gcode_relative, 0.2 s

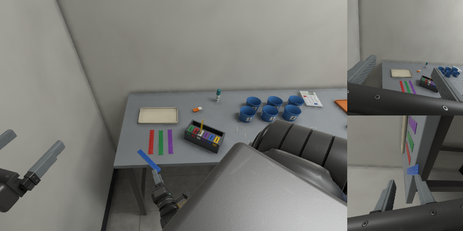R 424 -297 30, 89 -45 -10, -22 -23 -95, 38. L 472 -33 479, 48 -87 -7, -88 -48 0, 110. Camera 105 -60 779, 48 -53 -70, -74 -68 0

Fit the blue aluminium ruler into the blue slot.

T1 G91 G1 X-1.1 Y-1.1 Z-9.1 A4.3 B-4.7 C-4.5 S38.2
